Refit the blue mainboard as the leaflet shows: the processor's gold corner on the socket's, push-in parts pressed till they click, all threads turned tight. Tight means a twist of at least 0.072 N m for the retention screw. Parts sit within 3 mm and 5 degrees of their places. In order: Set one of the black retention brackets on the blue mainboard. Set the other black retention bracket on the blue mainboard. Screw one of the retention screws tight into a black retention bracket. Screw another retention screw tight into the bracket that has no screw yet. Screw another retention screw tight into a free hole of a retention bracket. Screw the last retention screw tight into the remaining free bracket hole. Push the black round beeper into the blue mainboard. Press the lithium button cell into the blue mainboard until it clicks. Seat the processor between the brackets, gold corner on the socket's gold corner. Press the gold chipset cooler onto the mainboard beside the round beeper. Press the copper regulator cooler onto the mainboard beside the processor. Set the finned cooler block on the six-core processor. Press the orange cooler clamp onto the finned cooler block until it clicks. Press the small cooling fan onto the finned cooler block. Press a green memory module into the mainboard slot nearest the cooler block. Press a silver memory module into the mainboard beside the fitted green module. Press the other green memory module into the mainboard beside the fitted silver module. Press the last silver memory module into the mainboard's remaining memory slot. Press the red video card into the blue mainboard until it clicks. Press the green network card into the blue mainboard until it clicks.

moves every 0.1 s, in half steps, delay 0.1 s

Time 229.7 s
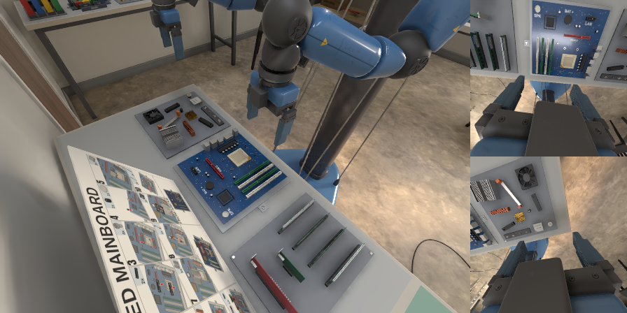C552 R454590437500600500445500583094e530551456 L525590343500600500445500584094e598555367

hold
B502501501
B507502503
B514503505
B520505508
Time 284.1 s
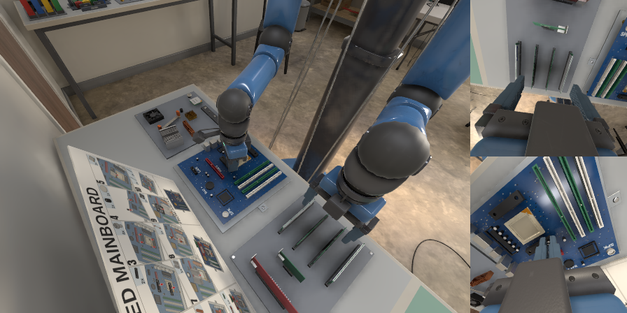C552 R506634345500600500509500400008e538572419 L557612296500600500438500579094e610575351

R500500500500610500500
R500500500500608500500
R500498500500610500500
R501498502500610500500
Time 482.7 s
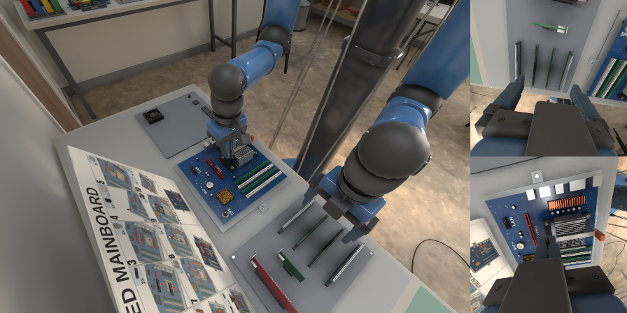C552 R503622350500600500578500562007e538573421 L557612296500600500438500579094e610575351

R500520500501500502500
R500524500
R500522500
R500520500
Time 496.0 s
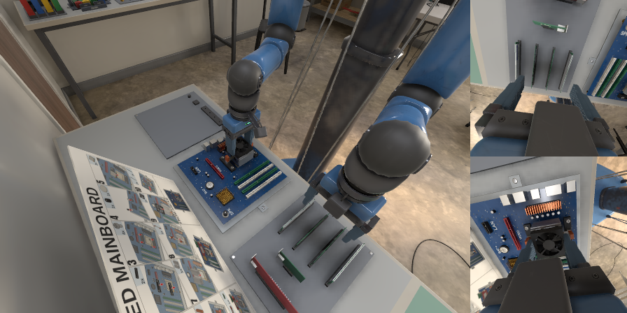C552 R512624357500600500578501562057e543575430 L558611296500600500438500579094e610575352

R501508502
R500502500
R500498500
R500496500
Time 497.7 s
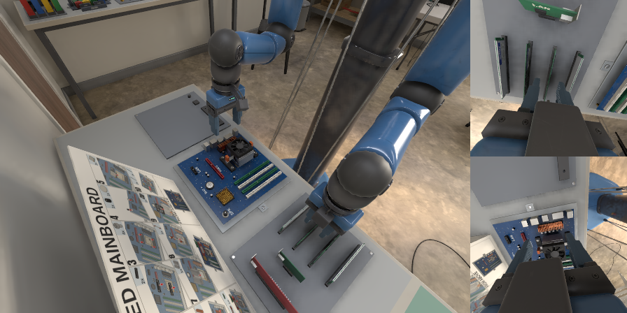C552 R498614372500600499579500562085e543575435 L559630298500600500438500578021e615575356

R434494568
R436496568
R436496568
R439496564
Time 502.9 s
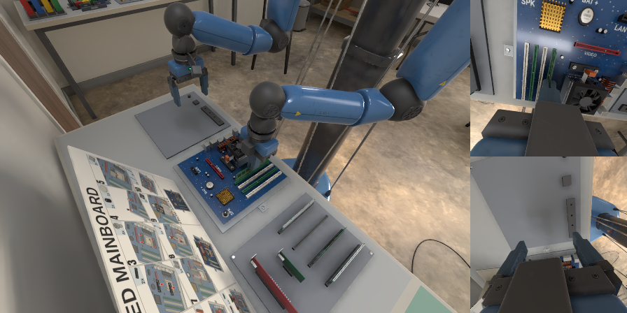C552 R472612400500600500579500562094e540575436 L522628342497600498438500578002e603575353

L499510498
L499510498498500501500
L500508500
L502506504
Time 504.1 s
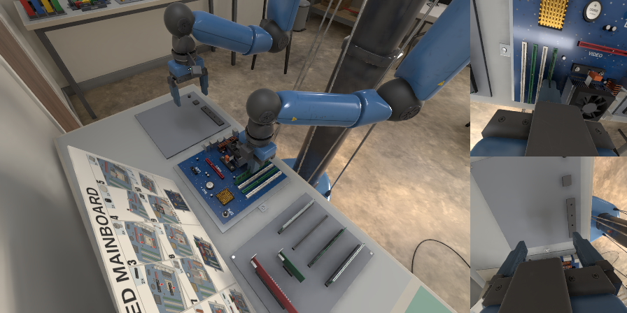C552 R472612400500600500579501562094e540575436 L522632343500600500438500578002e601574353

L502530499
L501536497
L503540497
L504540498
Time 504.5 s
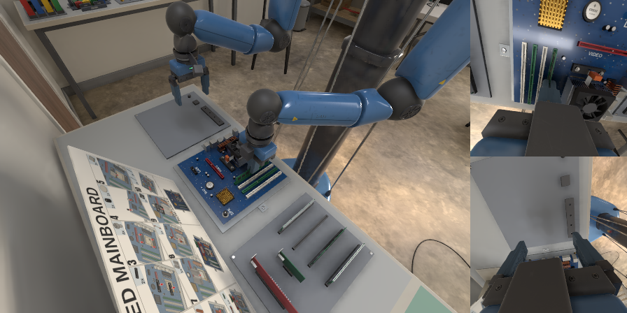C552 R472611401499600499579501562094e540575436 L522632342499600500438500578002e601574353

L504540498
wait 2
R494500496 L502526499
L500512500
L500504500
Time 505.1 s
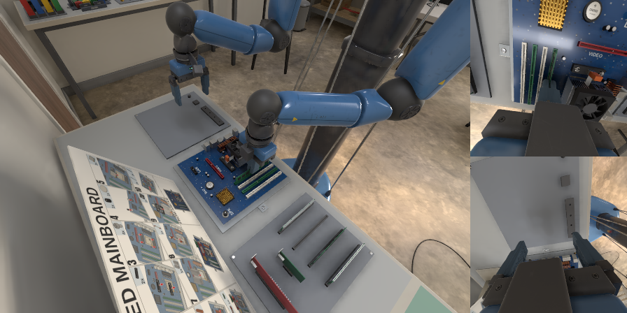C552 R472612401499600499579501562094e540575436 L522632342499600500438500578002e601575353

L500496500
hold
hold
hold
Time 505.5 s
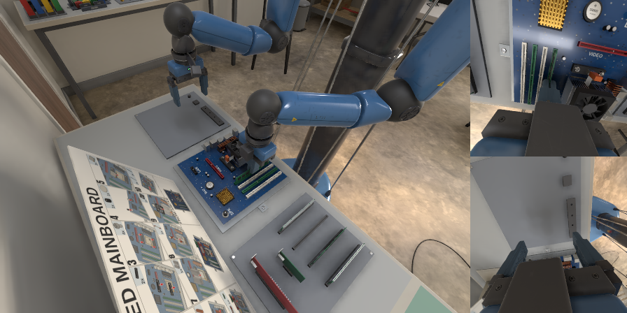C552 R471611400500600500579500562094e540575436 L522632342499600500438500578002e602575353

hold
L500500500
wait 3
L500500500500500500510
L500500500500500500507
hold
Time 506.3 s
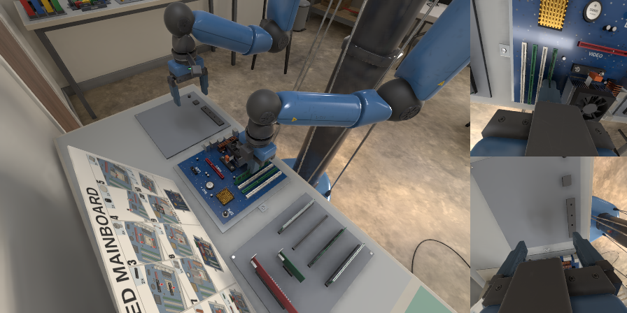C552 R472611400500600500579500562094e540575436 L522632342500600500438500579002e602574353

hold
L500498500
L500486500
L502472499
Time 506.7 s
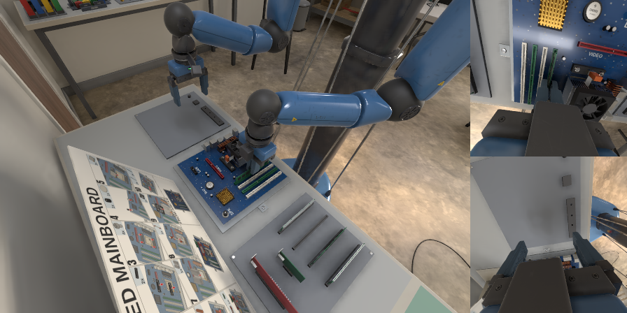C552 R472612400500600500579500562094e540575436 L522632342500600500438500578008e601574353

L508466492
L518466481500500500508
L532478464
L547492444
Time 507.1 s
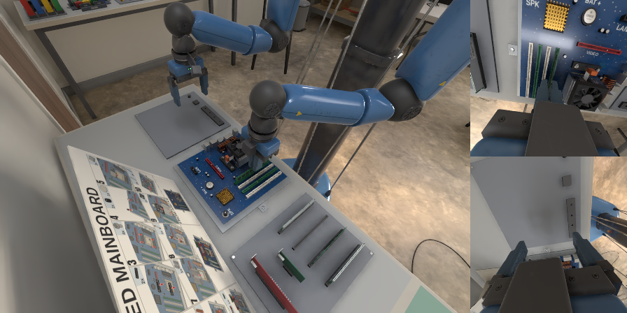C552 R471612400500600500579500562094e540575436 L524624339499600500438500578008e604575353

L558500433
L561500429
L561500429
L563500429499500498500
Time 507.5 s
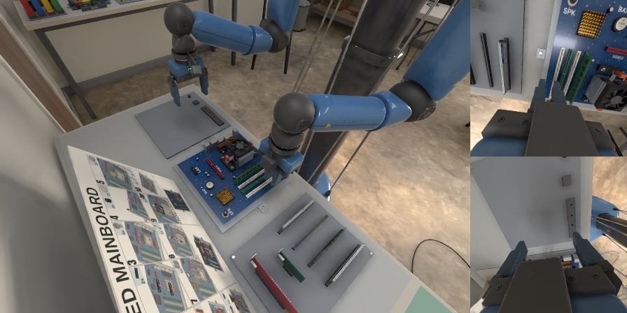C552 R472612400500600500579500562094e540575436 L537624325499600500438499578016e612575354

L558500433
L554502439
L539512454
L523526472
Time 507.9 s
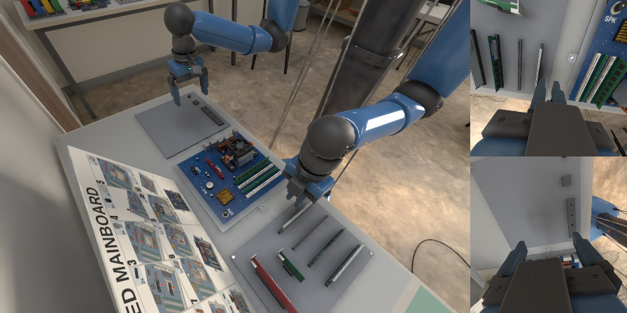C552 R472612400500600500579500562094e540575436 L549624310499600500438499578016e615575355

L510528487
L503520497
L500510500
hold
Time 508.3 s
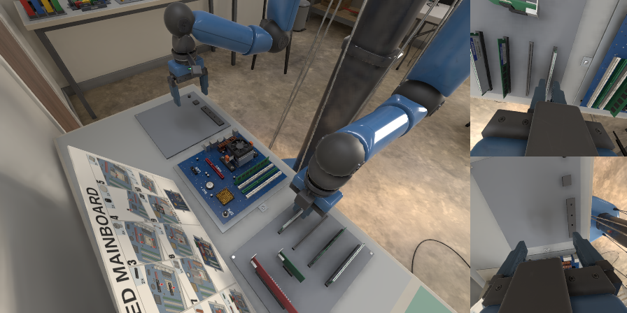C552 R472612400500600500579500562094e540575436 L551629308500600500438500578016e615575356

hold
hold
hold
L498514501
L496528502
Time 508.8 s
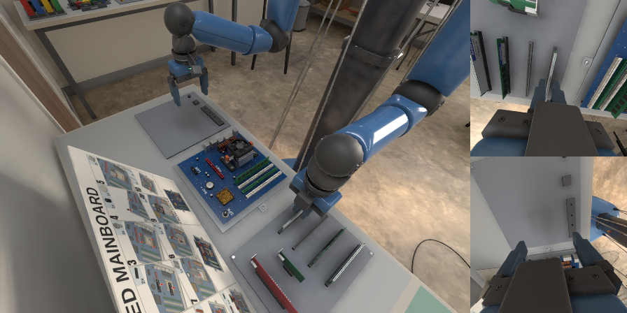C552 R472612400500600500579500562094e540575436 L551631308500600500438500578016e615575356

L498528501
L500520500
L500510500
hold
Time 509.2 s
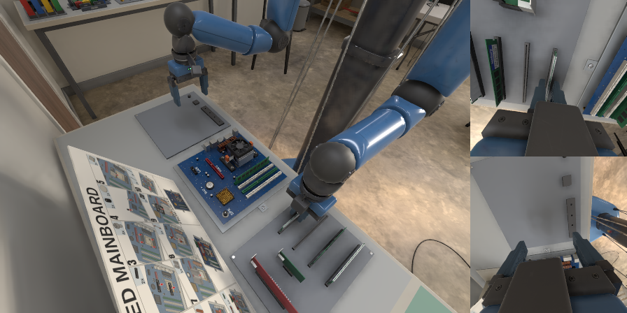C552 R472612400500600500579500562094e540575436 L550636308500600500438500578016e615575356

hold
L500500500500500500484
hold
hold
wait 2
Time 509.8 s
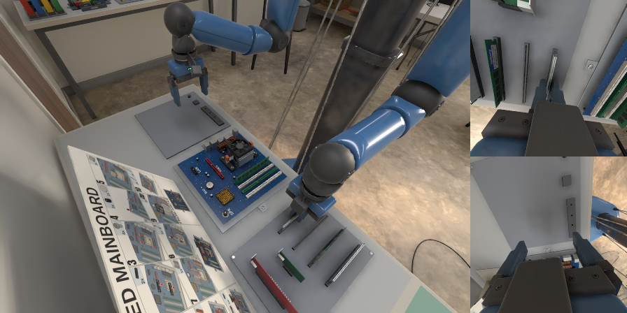C552 R472612400500600500579500562094e540575436 L550636308500600500438500578003e615575356

hold
hold
hold
L500480500
L499460503
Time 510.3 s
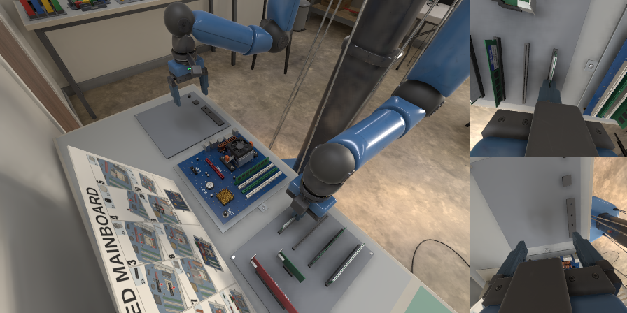C552 R472612400500600500579500562094e540575436 L550635308500600500438500579002e615575356

L492448512
L480444524
L462458543500500500500
L446478561499500503500
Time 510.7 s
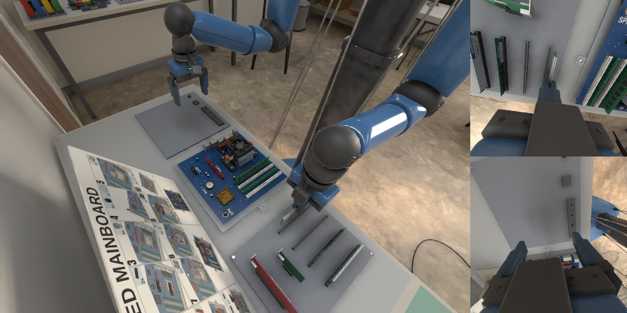C552 R472612400500600500579500562094e540575436 L548625311500600499438500578002e615575355

L437490571
L436496574499500503500
L436500574499500503500
L438502569500500504500
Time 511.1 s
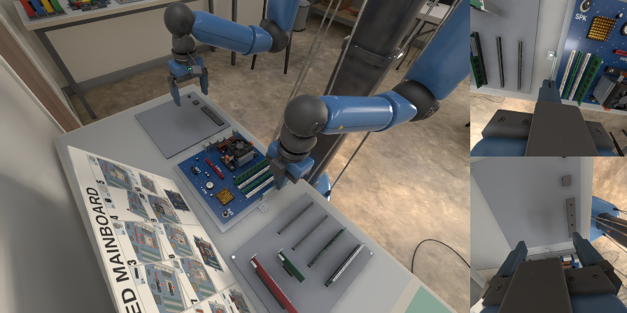C552 R472612400500600500579500562094e540575436 L534622327499600498438501578002e609575353

L453508556
L467514539
L483520521
L494522507
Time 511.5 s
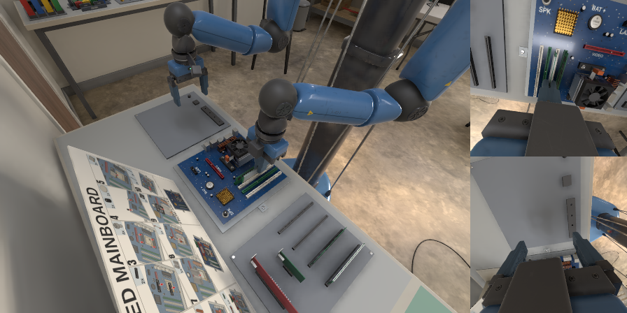C552 R471612400500600500579500562094e540575436 L525624338497600498438500578002e605575353

L498520501
L500514500
hold
hold
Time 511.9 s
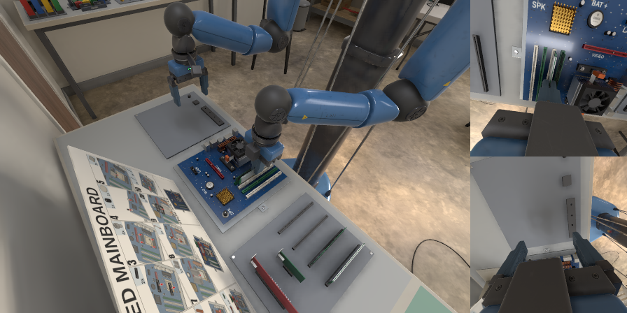C552 R472612400500600500579500562094e540575436 L524628339497600498438500578002e605575353

hold
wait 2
L499506498
L499512498
L500512500498500501500
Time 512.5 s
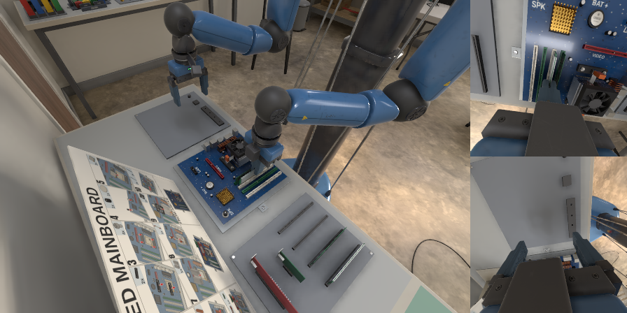C552 R472612400500600500579500562094e540575436 L524629339497600498438500578002e605575353

L500508500
L503504501
L505500502
L503502503503500497500
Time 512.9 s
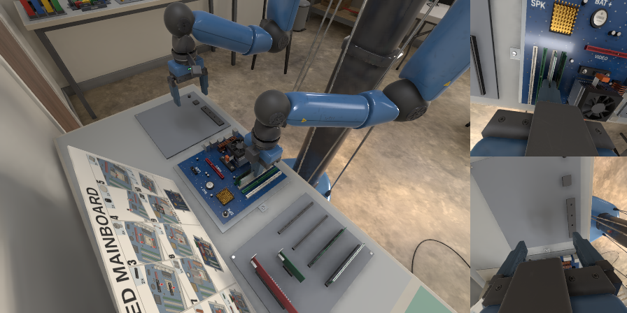C552 R472612400500600500579500562094e540575436 L524631339496600497438500578002e606575353

L501504502504500494500
hold
L500502500503500497500
L502510499
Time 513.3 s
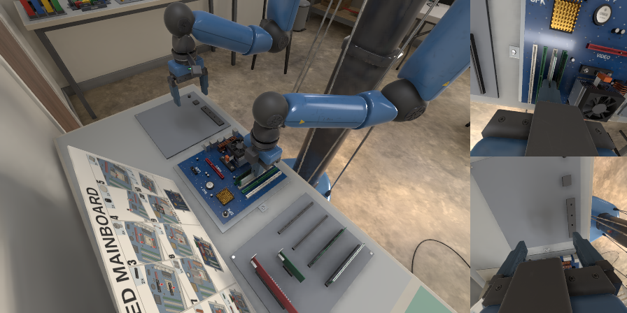C552 R472612400500600500579500562094e540575436 L525631339499600499438500578002e604575353

L502516499
L502522499
L502530499
L504536498
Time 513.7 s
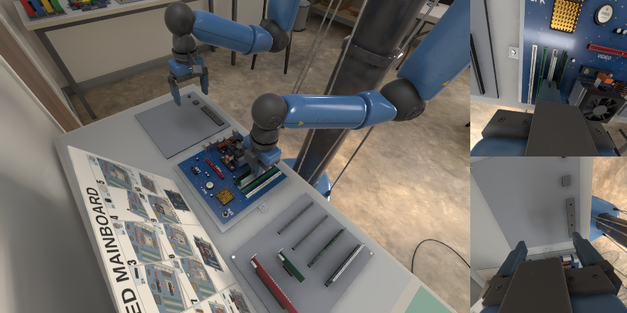C552 R472611401500600500579501562094e540575436 L524632339500600500438500578002e603574352

L504540498
L504540498
hold
hold
L502526499
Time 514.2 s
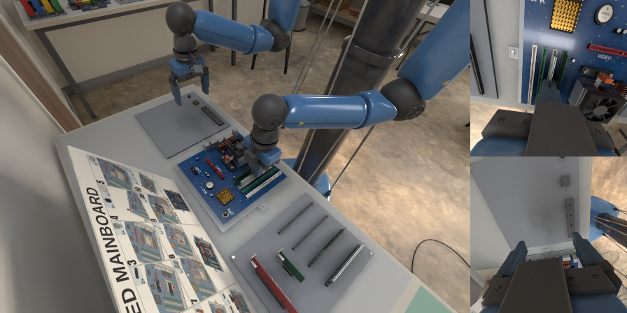C552 R472611401499600499579501562094e540575436 L524632339499600500438500578002e603575352

L501512497
L499504498
L499496498
hold
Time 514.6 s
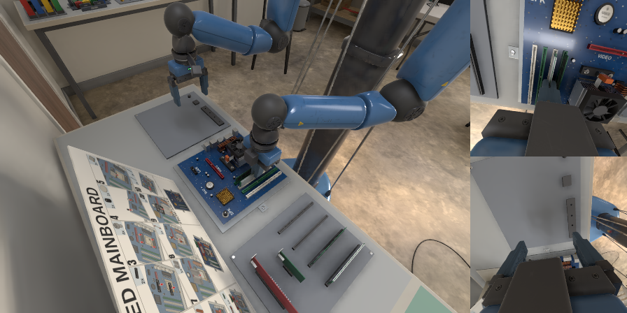C552 R471612400500600500579500562094e540575436 L524632339500600500438500578002e604575353

hold
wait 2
L500500500
hold
hold
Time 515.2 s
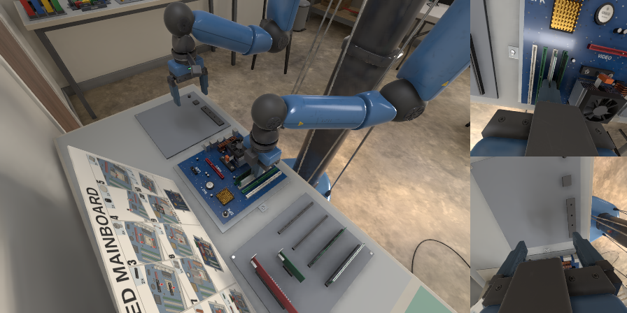C552 R472611400500600500579500562094e540575436 L524632339500600500438500578002e603575353

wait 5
L500500500500500500510
L500500500500500500507
hold
hold
hold
hold
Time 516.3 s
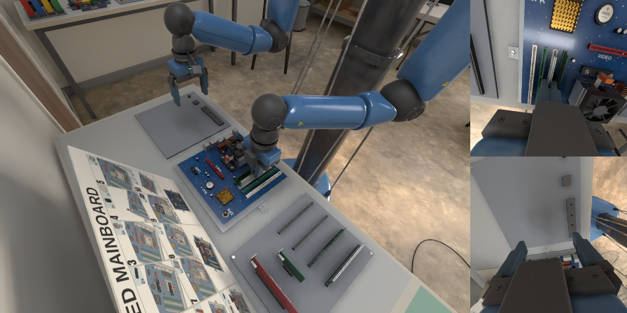C552 R472612400500600500579500562094e540575436 L524632339500600500438500578008e603575353

hold
L500488500
L500472500
L507464490
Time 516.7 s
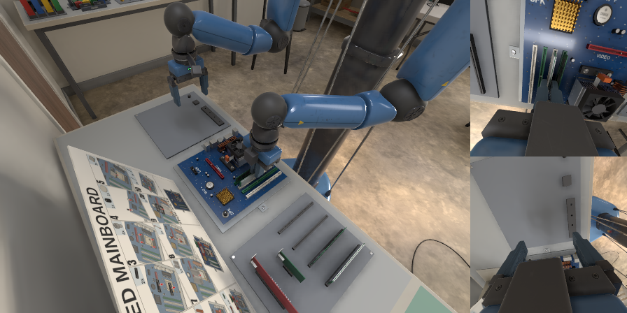C552 R472612400500600500579500562094e540575436 L524630339500600500438500578008e603575353

L517464479500500500507
L535476460
L551490438
L563498424
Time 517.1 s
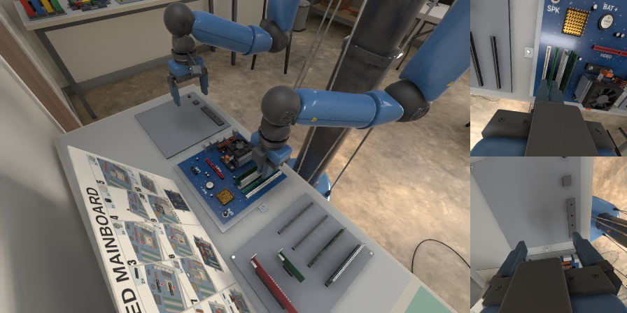C552 R471612400500600500579500562094e540575436 L530624332500600500438500578008e606575353

L567500420
L569500419
L569500419
L569502419
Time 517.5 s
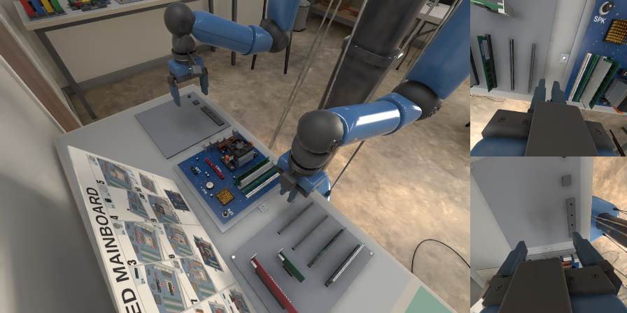C552 R472612400500600500579500562094e540575436 L546624312499600501438499578015e614575355

L567500418
L567500420
L566500421
L552508435
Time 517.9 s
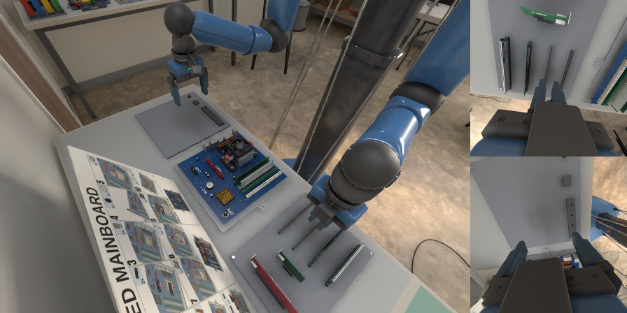C552 R472612400500600500579500562094e540575436 L561624295499600501438499578015e613575355

L535520456
L520526476
L507524490
L500514500
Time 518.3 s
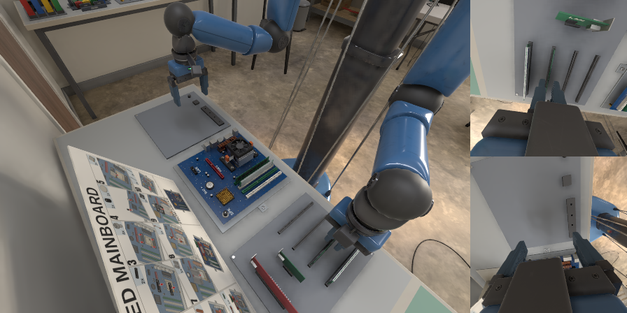C552 R472612400500600500579500562094e540575436 L566629288500600500438500578015e612575354

L499506503
hold
hold
hold
L499514498
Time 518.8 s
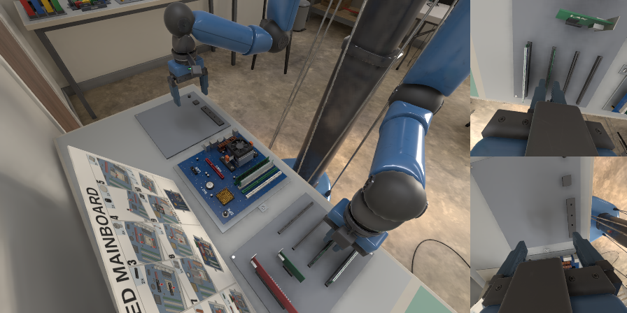C552 R472612400500600500579500562094e540575436 L566630289500600500438500578015e613575354

L499526498
L502526499
L502520499
L501512502
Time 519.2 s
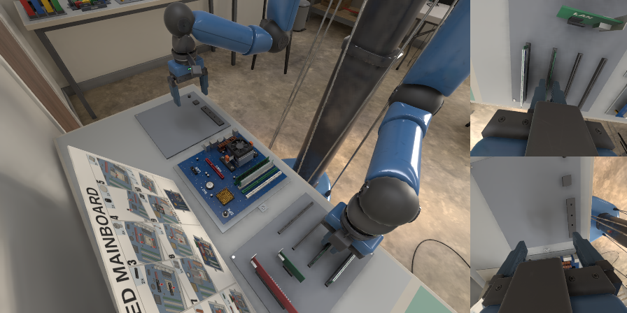C552 R472612400500600500579500562094e540575436 L566635288500600500438500578015e613575354

hold
hold
L500498500500500500485
hold
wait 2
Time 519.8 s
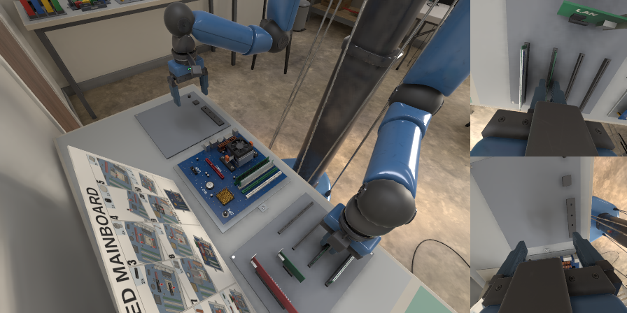C552 R472612400500600500579500562094e540575436 L566635289500600500438500578015e613575354

hold
hold
hold
hold
L500482500
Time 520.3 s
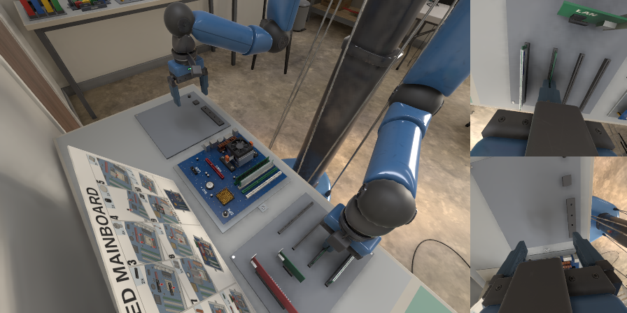C552 R472612400500600500579500562094e540575436 L566635288500600500438500578002e613575354

L498462501
L491448510
L480444524
L465458544
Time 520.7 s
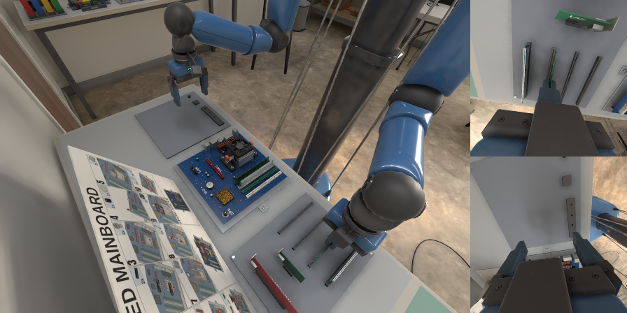C552 R472612400500600500579500562094e540575436 L565627290500600500438500578002e613575354

L452476559500500500500
L443490569499500503500
L436498574
L436500574499500503500
